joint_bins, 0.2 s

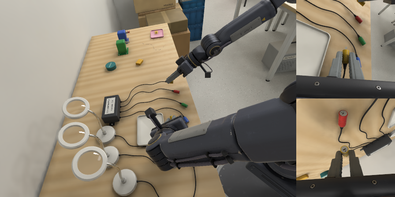R joints -24 53 16 85 143 -9 32, 555 204 59, 43 65 -63, -56 74 38, 12. L joints 68 13 22 113 43 57 82, 392 349 54, 53 -61 -59, -46 -79 40, 12. Torso joints 379. Camera 128 578 576, 59 -33 -74, -62 -77 -15

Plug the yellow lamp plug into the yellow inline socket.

129 131 134 126 115 130 164 0 128 128 126 127 134 135 151 1 128
